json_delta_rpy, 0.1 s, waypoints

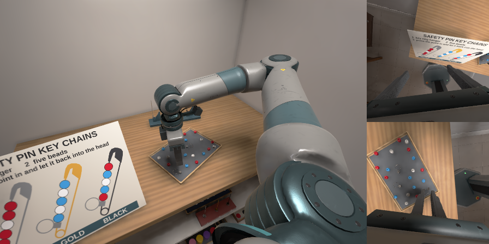R 415 -373 906, -6 -8 -99, -79 62 0, 19. L 514 94 1172, 0 0 -100, 0 -100 0, 128. Base. Head -48 37. Camera 114 -66 1405, 54 -59 -60, -74 -67 0

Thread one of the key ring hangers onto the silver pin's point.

{"right": {"position": {"x": -6.0, "y": -2.2, "z": -12.4}, "rotation": {"roll": -0.1, "pitch": 0.3, "yaw": -8.4}}, "left": {"position": {"x": 0.0, "y": -0.1, "z": 0.2}, "rotation": {"roll": -0.1, "pitch": -0.1, "yaw": 0.0}}, "base": {"forward": -0.2, "left": -0.1, "turn_left": 0.0}}
